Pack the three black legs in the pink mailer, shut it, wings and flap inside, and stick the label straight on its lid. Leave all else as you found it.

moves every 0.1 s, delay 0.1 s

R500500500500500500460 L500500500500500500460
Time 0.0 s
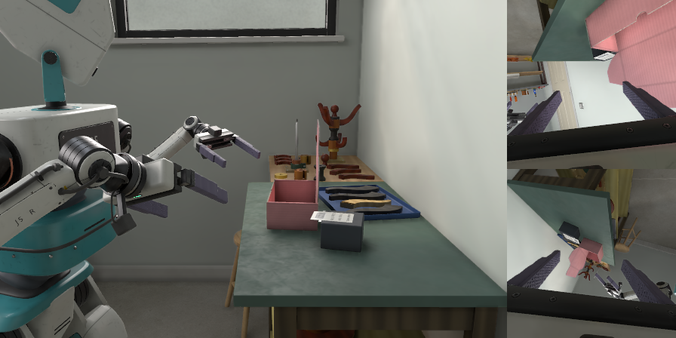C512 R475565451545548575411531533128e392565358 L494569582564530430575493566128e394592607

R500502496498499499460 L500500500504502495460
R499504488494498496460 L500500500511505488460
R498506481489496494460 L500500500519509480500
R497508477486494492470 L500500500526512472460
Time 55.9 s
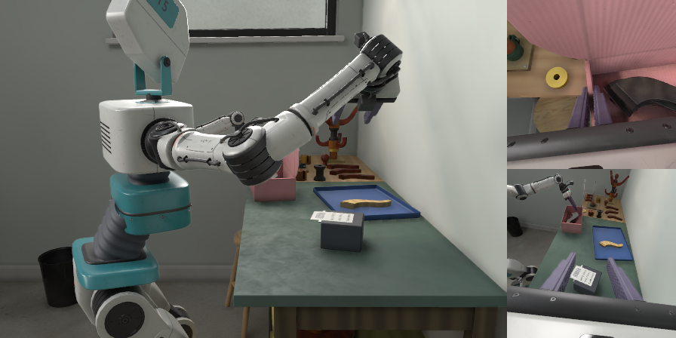C512 R561531510501552585600500499064e500538434 L520607714555584505510500401009e420573675

L478502519500495501500 B494500480
R500500502 L479502519500495501500 B494500480
R500500502 L479502518500496501500 B495500481
R500500502 L479502517500496501500 B495501481
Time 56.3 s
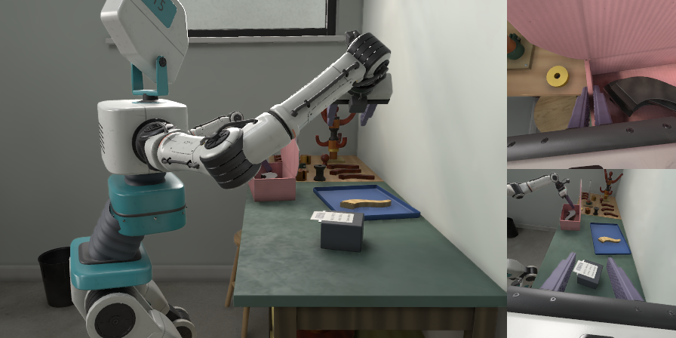C512 R557531502505552585600500494064e493537429 L519607714554584506511500401009e420573676

R501500502 L480502517500496500500 B495501482
R501500502500499500500 L481502517500496500500 B495500483
R501500502 L482502516500496501500 B496500484
R501501502 L483502514500496501500 B496500485
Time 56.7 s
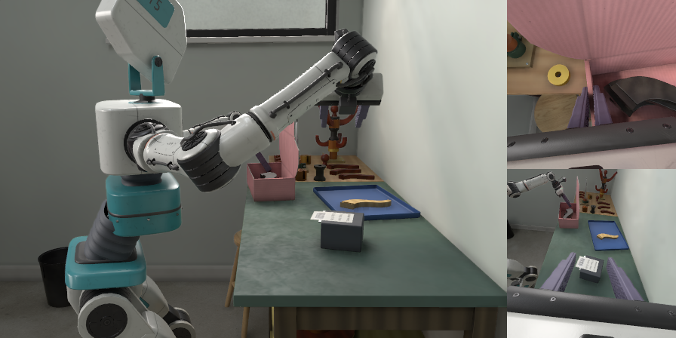C512 R552531493510552585599500488064e484537424 L518607715554584506512500401009e418572677

R501500503 L483502514500497501500 B496500486
R501500503499499500500 L483502514500497501500 B496500487
R501500503 L485502513500497500500 B496500488
L486502512500497500500 B497500489
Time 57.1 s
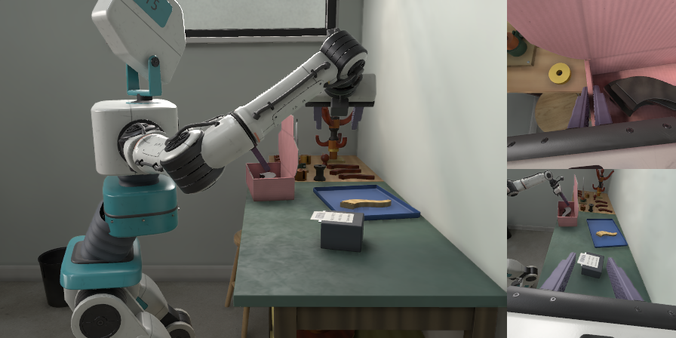C512 R549531488513553584599500485064e478537421 L517607715554584506512500401009e416570677

R500499502 L487502510e488494503 B497500490
R501500502 L488502510500498500500 B498500490
R501500503 L489502509500498500500 B498500491
R501500503500499500500 L490502508500498501500 B498500493
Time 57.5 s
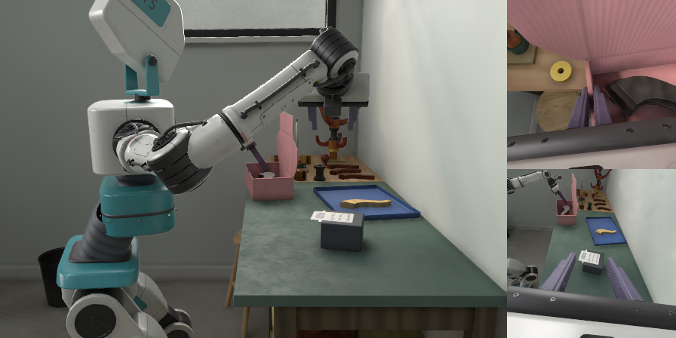C512 R546531484516553583598500482064e474537419 L516607716554584507513500401009e415568678

R501500503 L491502508 B498500494
R501500503 L491502507500499500500 B498500495
R502500503 L492502506500499500500 B499500496
R501500503500499500500 L494502504500499500500
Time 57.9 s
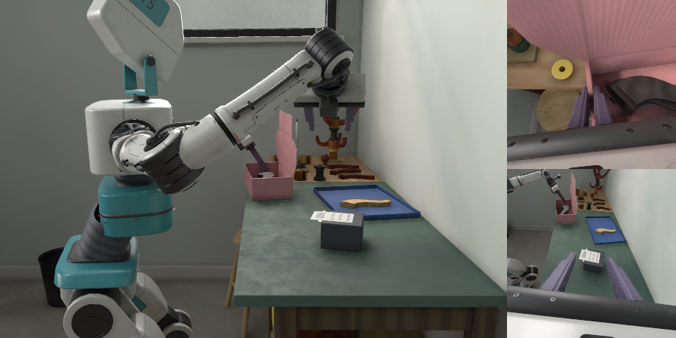C512 R545531483516553583598500481064e472536418 L515607717554584507514500401009e413567678

R502500503 L495502504500499500500 B500500499
R501500503 L496502504
R500500502 L497502503
R501500502 L497501502500500500500
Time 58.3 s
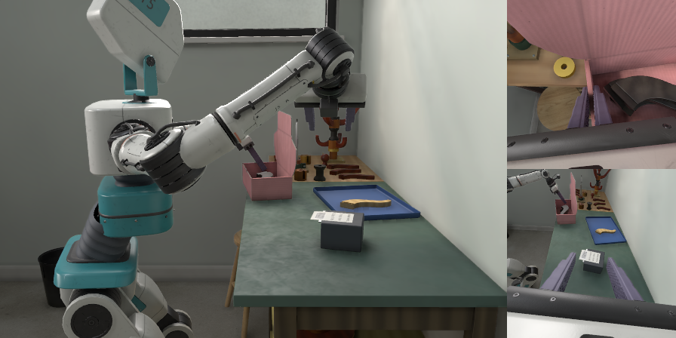C512 R545531483516553583598500482064e472536419 L513607718554584508515500401009e412567678

R501500502
hold
hold
R500506512495499499500 L503500486500500500500
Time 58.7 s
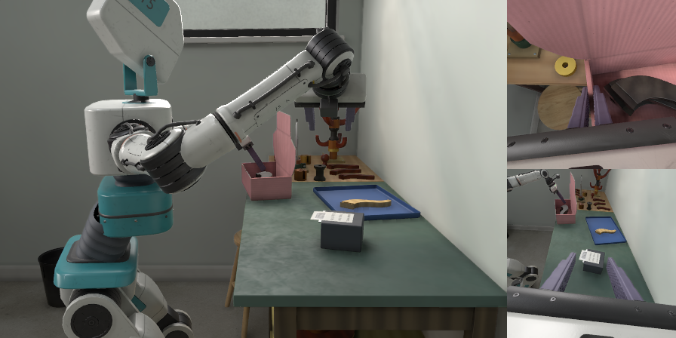C512 R545531484516553583598500482064e472536419 L513607718554584508515500401009e411567679

R501512526490499497500 L505500472
R502516537487499495500 L508500462
R503519542485498495500 L508500457
R505520545483497495500 L508500456
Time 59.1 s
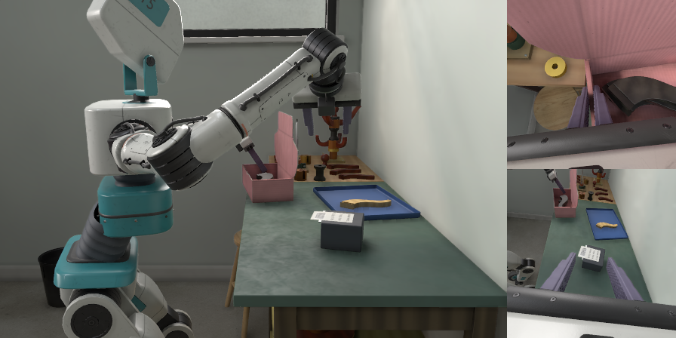C512 R546536496517564575598492484064e478534422 L515607706553584509516500401009e408567678

R506520546483497494500 L508500457499500500500
R508519545483497494500e529484527 L508500457
R511517545484496495500e530480533 L508500456500499500500
R513515545485496495500 L507500457500499500500
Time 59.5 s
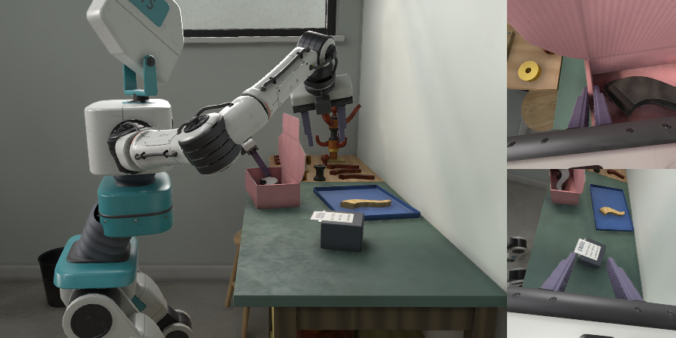C512 R549545516520580556598481493064e491527434 L518607687553584510517500401009e410570677

R513515545485495496500 L507500457499499500500
R511514546485494497500 L507500457499498500500
R510514546485494498500 L507500457499498500500
R508514546485494499500 L507500457499498500500
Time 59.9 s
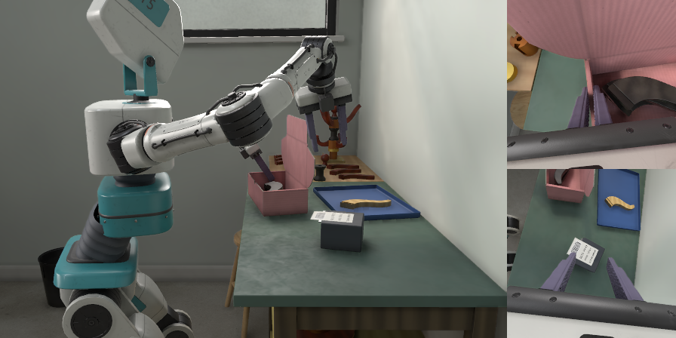C512 R554551534520589540597476504064e502522450 L521607670553584512521501402009e415574676

R505514547486493500500e515485563 L507499457499497500500
R503514547486492500500e509486566 L507499457499496500500
R502513545486492501500 L506499458500497500500
R502511537487494501500 L506499463500497500500
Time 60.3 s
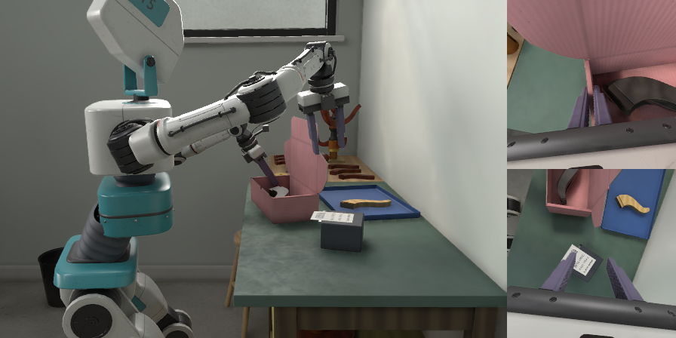C512 R557558556516597519596480522064e509515487 L524607649552584515527500404009e429582669

R501508528490495500500 L505499469499497500500
R500504515495497500500 L503499482
hold
hold
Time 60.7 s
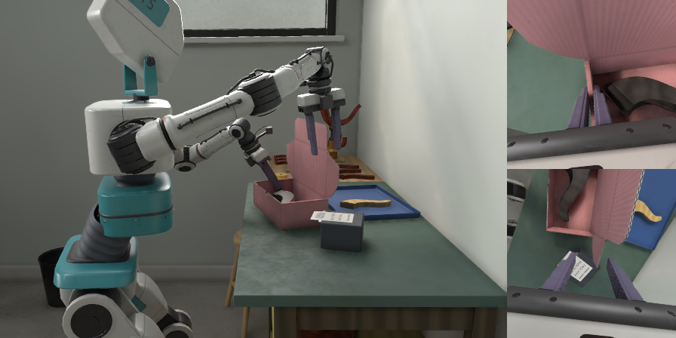C512 R557561566513599507594485530064e508515502 L526607639551584517530500405009e435585665

L499500500
R500499500501500500506 L499500500500500500540
L500499500500500500540
R500500500 L500499500500501500540
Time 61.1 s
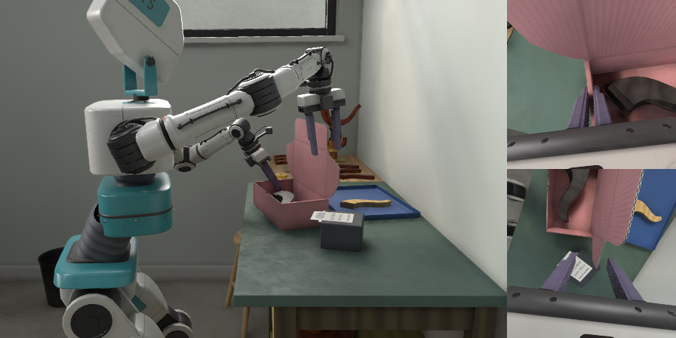C512 R557560566513599508594485530064e508515501 L526607639552584516531500405009e435585665

L500499500500501500540
L500499500500500500540
L500499500500500500540
L499501500500500500538
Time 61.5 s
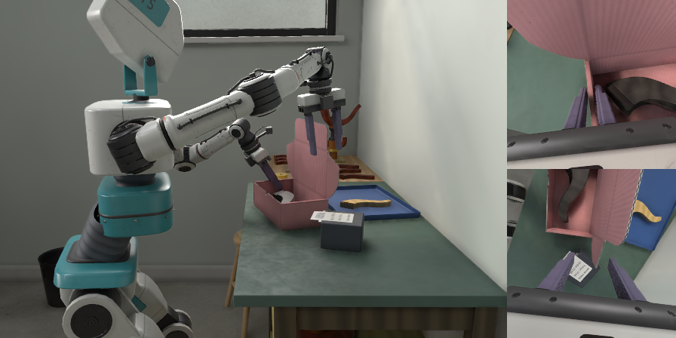C512 R557560566513599508594485530070e508515501 L526607639552584516530500405039e435584665

hold
L500500500
hold
hold
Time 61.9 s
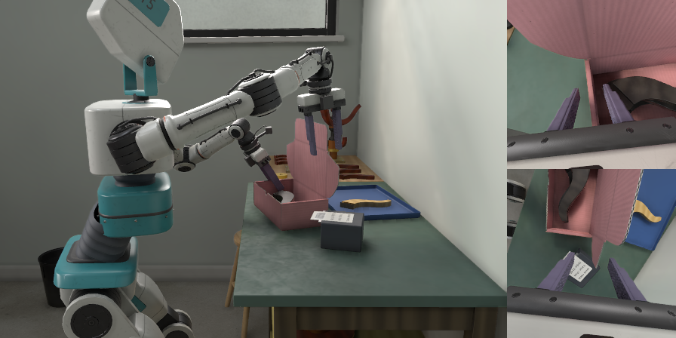C512 R557560566513599508594485530070e508515501 L526607639552584516530500405057e435584665

hold
L499499499
L493489498
L486478496
